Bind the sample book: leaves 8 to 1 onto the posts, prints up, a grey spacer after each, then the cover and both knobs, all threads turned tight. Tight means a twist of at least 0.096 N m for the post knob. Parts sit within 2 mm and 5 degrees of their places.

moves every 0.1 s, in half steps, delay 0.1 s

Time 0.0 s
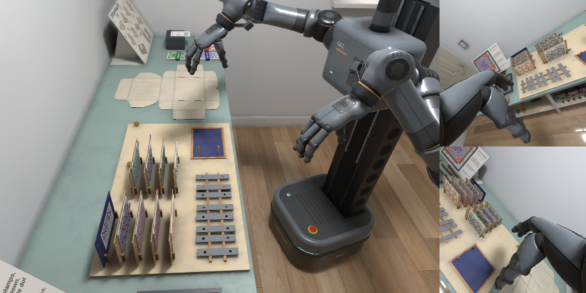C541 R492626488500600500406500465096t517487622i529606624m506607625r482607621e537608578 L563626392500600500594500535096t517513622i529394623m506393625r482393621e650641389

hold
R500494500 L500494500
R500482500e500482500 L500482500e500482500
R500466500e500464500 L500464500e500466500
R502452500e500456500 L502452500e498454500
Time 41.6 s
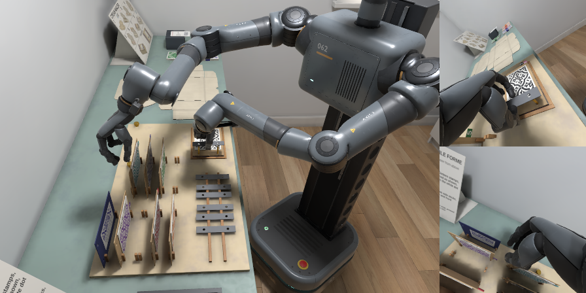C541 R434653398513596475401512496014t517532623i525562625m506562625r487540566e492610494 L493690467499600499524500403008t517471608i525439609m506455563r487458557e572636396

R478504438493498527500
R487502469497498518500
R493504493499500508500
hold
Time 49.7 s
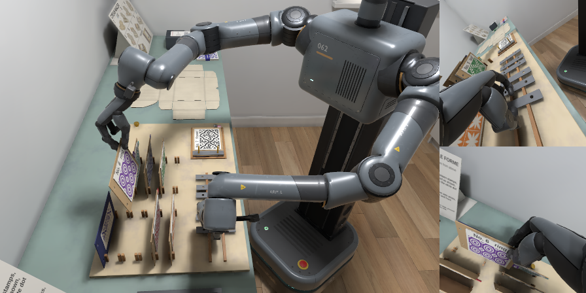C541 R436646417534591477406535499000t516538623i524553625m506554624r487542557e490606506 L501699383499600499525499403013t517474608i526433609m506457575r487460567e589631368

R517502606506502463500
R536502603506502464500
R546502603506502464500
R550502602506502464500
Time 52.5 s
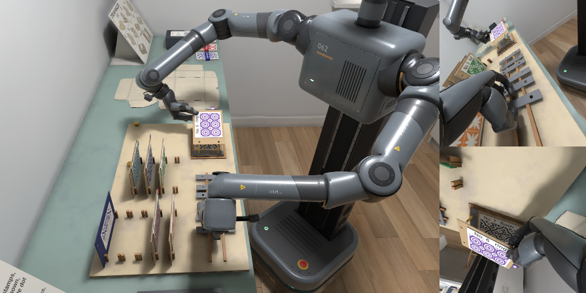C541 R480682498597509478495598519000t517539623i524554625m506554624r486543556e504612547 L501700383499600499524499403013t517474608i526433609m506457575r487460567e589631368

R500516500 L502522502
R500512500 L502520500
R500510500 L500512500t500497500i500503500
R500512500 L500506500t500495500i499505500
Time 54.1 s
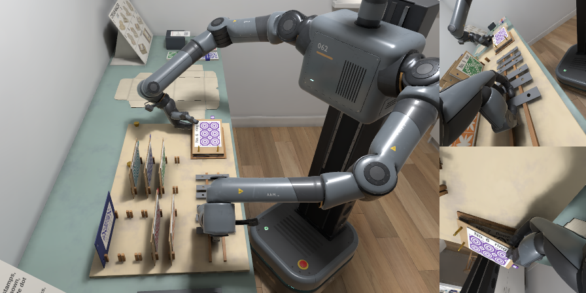C541 R480692498597509478495598520000t517538623i524554625m506554624r486543556e504618544 L501703383499600499523499403007t517471607i525438609m506456568r487460560e588632370

R500496500t500499500i500501500m500501500 L500492498m500500497r500499498
R499494504t500499500i500502500m500502500 L500482500
R500496514t500498500i500502500m500502500 L502470500
R499498528t500495500i501506500m500506500r500499502 L502462500m500499498r500499499
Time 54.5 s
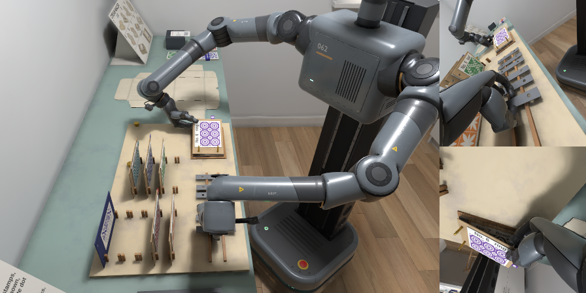C541 R480691500597509478495598520005t517535623i524557625m506557624r486543556e504618545 L501699383499600499524499403007t517471607i525439609m506456565r487459558e589631368

R498496546502500502500t500495500i501506499r500499505 L500458502
R497492556501500504500t500497500i500504499r500499505 L499458508
R499478544498498512500r500499505 L498464526r500499499
R500460524496498522500r500499505 L496472546
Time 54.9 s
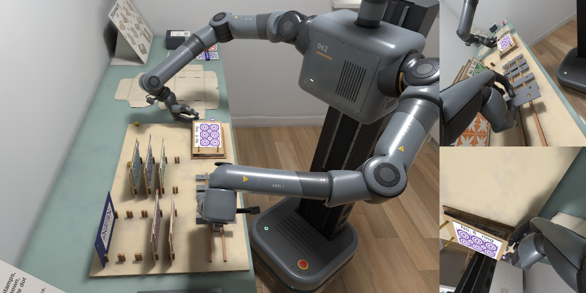C541 R480689509597514478491598520014t517532623i525562624m506562624r487541562e507612550 L501691386499600499524499403008t517471607i525439609m506455563r487458557e591629366

R496444499495496530500r500499505 L494484574
R489438478494496534500 L492492596502502498500e488506512
R481436458494496536500 L488498608e481506519
R475436445494496536500 L486500611
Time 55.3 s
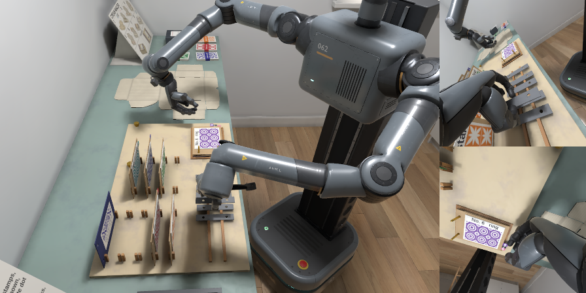C541 R476675504590539480463592515014t517532623i525562624m506562624r487540566e511597557 L499689408500600499523499403008t517471607i525439609m506455563r486457556e588630368

R471440441494496536500 L488500611
R473450441494498536500 L490500612
R475466441494498536500 L490500612502500500500
R475482441494496536500 L490500610
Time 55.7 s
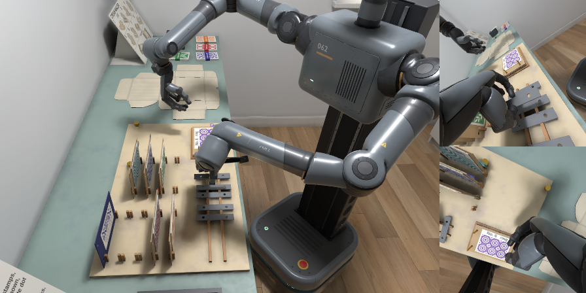C541 R470667491576562481439579510014t517532623i525562624m506562624r487540566e512589557 L496689433500600500523500403008t517471607i525439609m506455563r486457556e582633376

R473494441494496536500 L488502610
R473498441494496537500 L488500611
R475498441494496537500 L490500608500500500500e463496553
R475496441492498535500 L490502600
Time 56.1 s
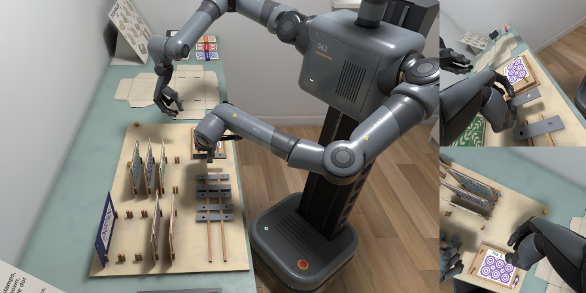C541 R464666480560578481421562505014t517532623i525562624m506562624r487540566e511590557 L494689455500600500523500403008t517471607i525439609m506455563r486457556e575634387

R475498441492498535500 L492506576502500500500
R475500441494496537500 L496508550
R475500441494496537500 L498508524
R476498439494496536500 L499504508
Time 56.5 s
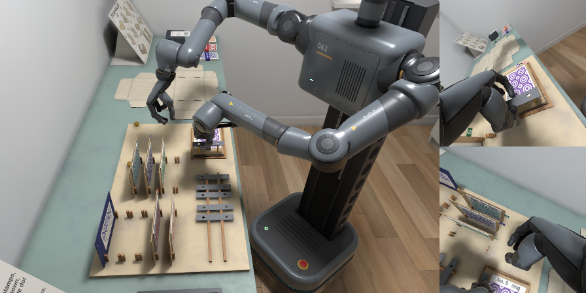C541 R457666467537590478408538500014t517532623i525562624m506562624r487540566e509595555 L493690467500600501522501403008t517471607i525439609m506455563r486457556e571634395

R475500441494498536500 L500502500
R477502442494498537500
R479502446494496536500
R482500452494496534500
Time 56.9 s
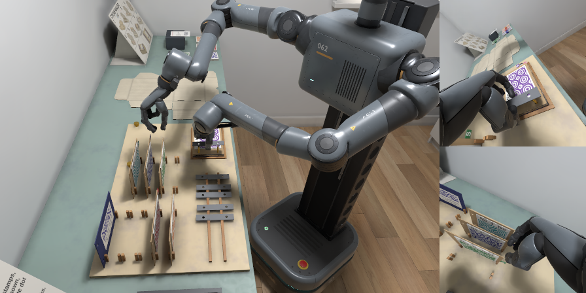C541 R451666454513596475401512496014t517532623i525562624m506562624r487540566e506605551 L493691467500600501523501403008t517471607i525439609m506455563r486457556e571634395

R489502470496498524500
R496502487496500513500
hold
R500500500500500502500
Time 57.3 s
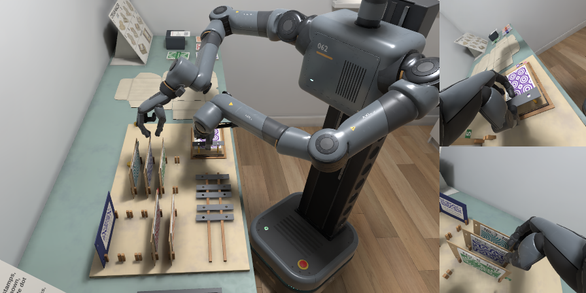C541 R449666449501596472400500495014t517532623i525562624m506562624r487540566e505610549 L493691467500600501523501403008t517471607i525439609m506455563r486457556e571634395

hold
hold
L500502500
L500504500498500502500
L502506500
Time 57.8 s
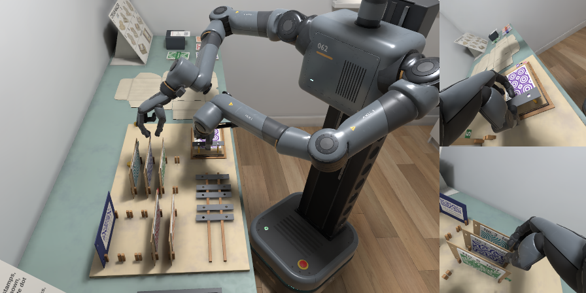C541 R449666449501596473400499495014t517532623i525562624m506562624r487540566e505610549 L493691467499600500522500403008t517471607i525439609m506455563r486457556e571634395

L502506500
L500508500
L500510500
L500510500
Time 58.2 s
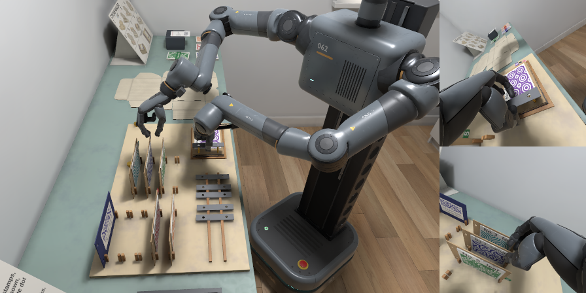C541 R449666449501596473400500495014t517532623i525562624m506562624r487540566e505610549 L493693467499600500522500403008t517471607i525439609m506455563r486457556e571635396

L500512500
L500518500
L500524500
L502522500
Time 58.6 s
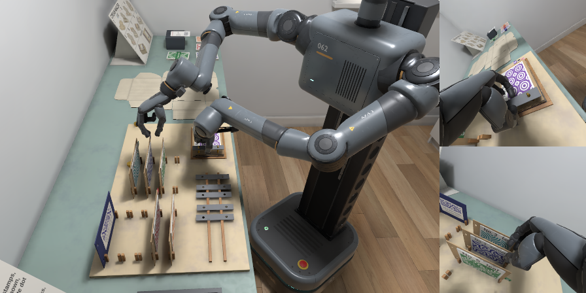C541 R449666449501596473400500495014t517532623i525562624m506562624r487540566e505610549 L493697467499600500522500403008t517471607i525439609m506455563r486457556e572636397

L502516500
L500508500
hold
L500500500
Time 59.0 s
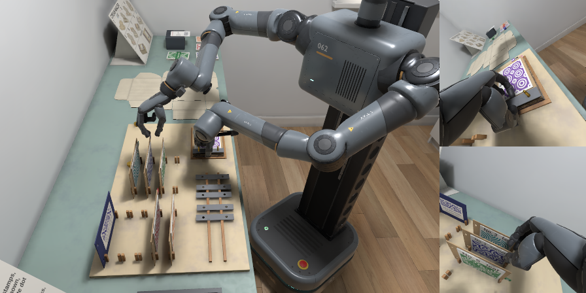C541 R449666449501596473400500495014t517532623i525562624m506562624r487540566e505610549 L493699467499600500522500403008t517471607i525439609m506455563r486457556e572637398

hold
Lt500497499i500503499
Lt500499500i500501500
Lt500501500i500499500
Lt500502500i500498500
Lt500503500i500497500
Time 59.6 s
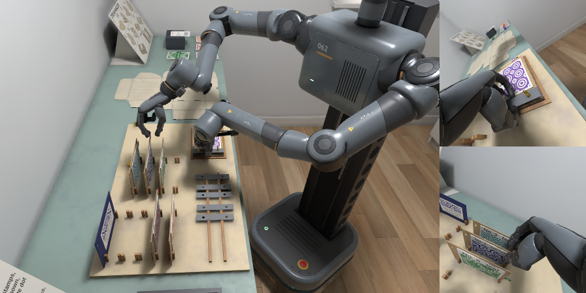C541 R449666449501596473400500495014t517532623i525562624m506562624r487540566e505610549 L493699467499600500522500403009t517472607i525438609m506455563r486457556e572637398

Li500496500m500501505r500502504
Lm500500506r500501505
Li500498500m500500506r500500506
Li500499500m500500506r500501506
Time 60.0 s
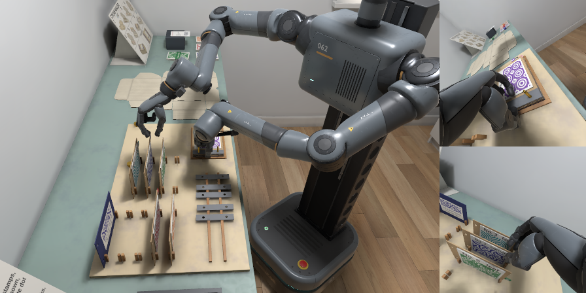C541 R449666449501596473400500495014t517532623i525562624m506562624r487540566e505610549 L493699467499600500522500403013t517474608i526434609m506456569r487458561e572637398

Lm500500505
Lm500500504r500501503
L500496500r500500502
L500490500r500500502
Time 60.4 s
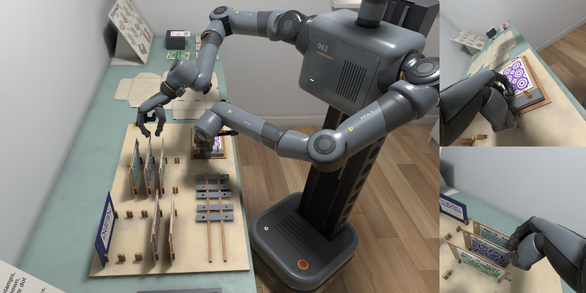C541 R449666449501596473400500495014t517532623i525562624m506562624r487540566e505610549 L493699467499600500522500403013t517474608i526434609m506456574r487460566e572636398

L500472500
L501454496
L504456476
L506470452
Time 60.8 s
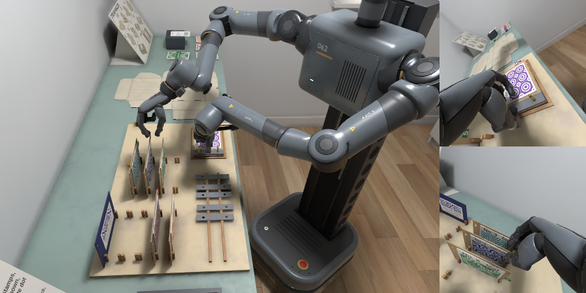C541 R449666450501596473400500495014t517532623i525562624m506562624r487540566e505610549 L493691465499600500523500403013t517474608i526434609m506456575r487460567e572634394

L509486422
R502500500 L511494398498500500500e528494440
R514502500e501492504 L512500389e532492438
R528506501 L512498389e535492445
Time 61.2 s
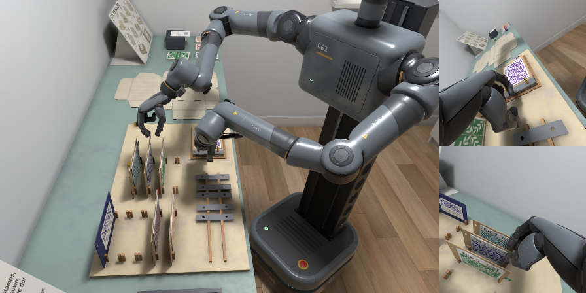C541 R450667449501596473400500495014t517532623i525562624m506562624r487540566e505609550 L495689444499600499523499403013t517474608i526434609m506456575r487460567e578633381

R532518501 L514500389e536494453
R532534503 L512500389e533492459
R520548501 L512500389500498500500e531490461
R506550501t500501500i500499500m500498500 L510500388
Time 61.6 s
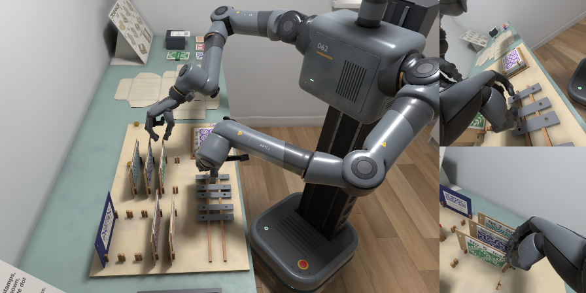C541 R456673450501596473400499495014t517532623i525562624m506562624r487540566e507612551 L498689420499600499523500403013t517474608i526434609m506456575r487460567e586632371

R500536500t500503500i500496500m500495500 L510508390
R502518500 L511520394
R500508500t500503500i500496500m500495500 L510534416
R500502500t500503500i500496500m500495500 L508546440
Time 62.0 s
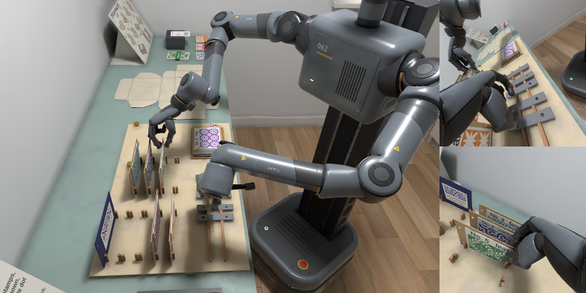C541 R456679450501596473400499495005t517535623i524558624m506556625r487540566e507615550 L500695396499600499524500403013t517474608i526434609m506456575r487460567e590631368

Ri500496500m500495500 L503538470
Rt500503500i500496500m500499500 L502522490
Rt500499500i500496500 L500508500
R500498500t500505499i500499499m500496498
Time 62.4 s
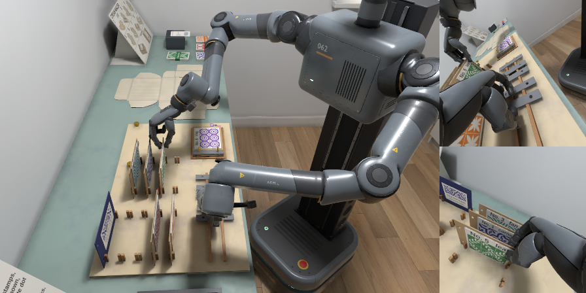C541 R456678450501596473400499495003t517535624i524554625m506555625r487540566e507615550 L500699394500600499524499403013t517474608i526434609m506456575r487460567e590633369

R500486500t502515495i500494497m500490496r500500498
R500468500t503525490i499490495m500486493r500500497
R502442500t503526488i499488495m500486492
R504428501t503526488m500486492r500500497
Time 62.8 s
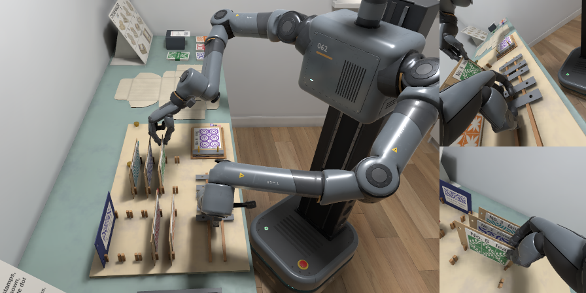C541 R456672450501596473400499495000t517538623i524553624m506553625r487540564e507611551 L500699394500600499524499403013t517474608i526434609m506456575r487460567e589633369

R502442500r500500497
R500470500i499487494r500500497
R498490500r500500497
hold
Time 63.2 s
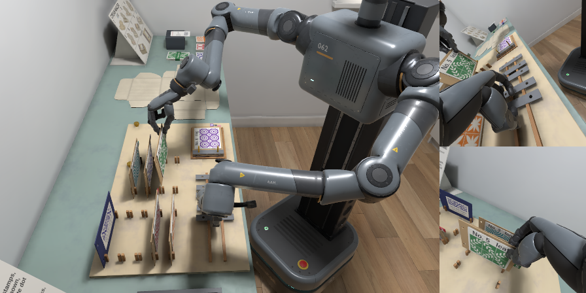C541 R456664450501596473400500495000t517538623i524554624m506552624r487541560e507607552 L500699394500600499524499403013t517474608i526434609m506456575r487460567e589633369

R500498500r500501497
hold
hold
Rr500501499
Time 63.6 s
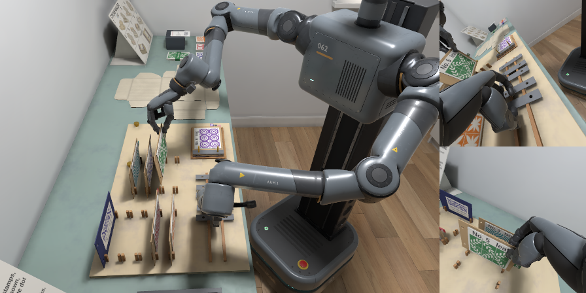C541 R456663450501596473400499495000t517538623i524554624m506553624r487542557e507607552 L500699394500600499524499403013t517474608i526434609m506456575r487460567e589633369

R500500500500498498500
R500494502501500494500
R503488509502502490500
R509486522503502480500
R514488537505502468500
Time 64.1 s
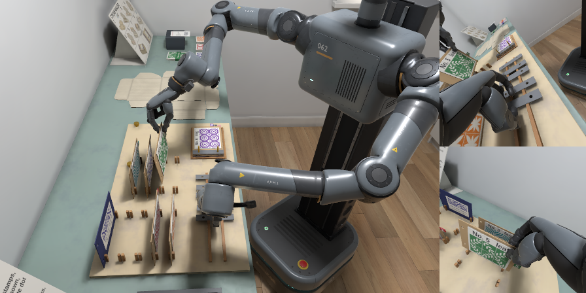C541 R457662452509596474400508496000t517538623i524554624m506552624r486542557e507603552 L500699394500600499524499403013t517474608i526434609m506456575r487460567e590633369

R517492543504502462500
R518496548504502462500
R520500550506502463500
R520502548506502463500
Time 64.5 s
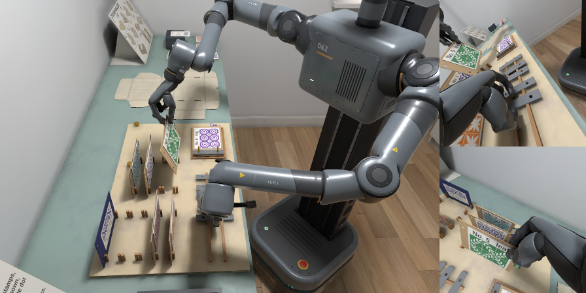C541 R462661461532592476405532498000t517538623i524554624m506552624r486542557e510593555 L500699394500600499524499403013t517474608i526434609m506456575r487460567e589633369

R520502548506504463500
R520502548507504461500
R518502550507502461500
R518502550506502463500
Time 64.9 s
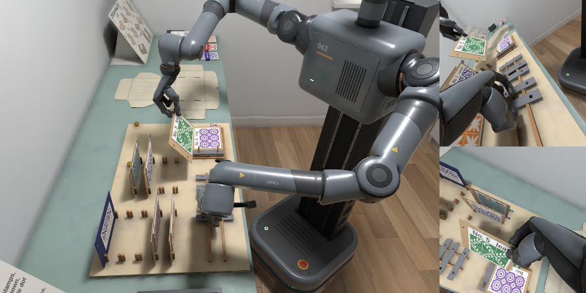C541 R468661473559578479421561502000t517538623i524554624m506552624r486542557e511589556 L500699394500600499524499403013t517474608i526434609m506456575r487460567e589633369

R520506548506502463500
R520510548506502463500
R520522550506502463500
R522536550507502461500
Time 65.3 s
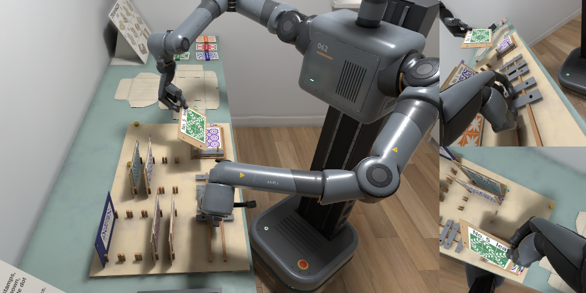C541 R472662482576562480438578506000t517538623i524554624m506552624r486542557e511590557 L500699394499600499524499403013t517474608i526434609m506456575r487460567e590633369

R522544548507502461500
R520548548506502463500e487536490
R521550546506502463500
R518550539506502464500
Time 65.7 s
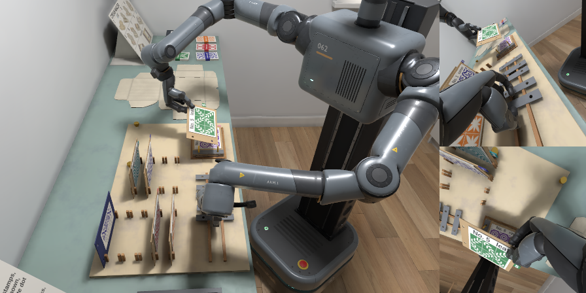C541 R478672494592534480467594511000t517538623i524554624m506552624r486542557e509598555 L500699394500600499524499403013t517474608i526434609m506456575r487460567e590633369

R512550526506502464500
R506544513506502466500
R501530504504502474500
R500518500503502484500
